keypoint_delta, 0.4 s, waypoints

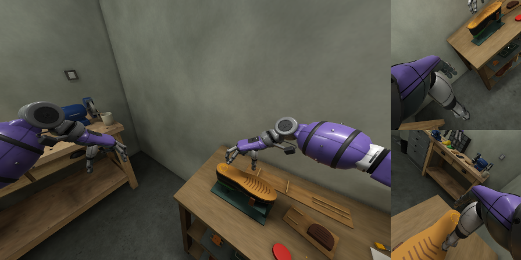R 192 412 397, -12 99 -2, -95 -11 30, 91, tips 15 -7 125, 23 96 127, 6 101 126, -10 40 66. L -313 346 336, -7 99 -11, -74 -13 -67, 90, tips 15 6 125, 24 -99 125, 6 -99 125, -10 -40 66. Base. Camera 647, 0 52 85, 100 0 0

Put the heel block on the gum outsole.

R496488505443494446533501554t500501500i500504499m500500500r500500500 L568532536506513532522489514t500499500i500501500m500500500r500500500 B500500500
